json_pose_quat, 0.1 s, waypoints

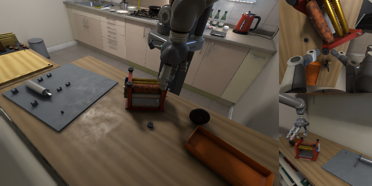R 385 378 162, 0 0 -100, -91 -41 -1, 35, tips 0 -30 176, 30 125 157, 0 28 178, -30 125 157. Base. Camera 745 682 480, -45 -62 -65, -84 54 7
{"arm": {"position": [0.385, 0.378, 0.162], "rotation": [0.002, -0.839, 0.544, -0.001], "gripper": 0.035, "thumb": [0.000, -0.030, 0.176], "index": [0.030, 0.125, 0.157], "middle": [0.000, 0.028, 0.178], "ring": [-0.030, 0.125, 0.157]}, "base": [0.000, 0.000, 0.000]}

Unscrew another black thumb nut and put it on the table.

{"arm": {"rotation": [0.002, -0.842, 0.539, -0.001], "gripper": 0.031, "thumb": [0.000, -0.026, 0.176], "middle": [0.000, 0.024, 0.178], "ring": [-0.030, 0.125, 0.156]}, "base": [0.001, 0.000, 0.000]}
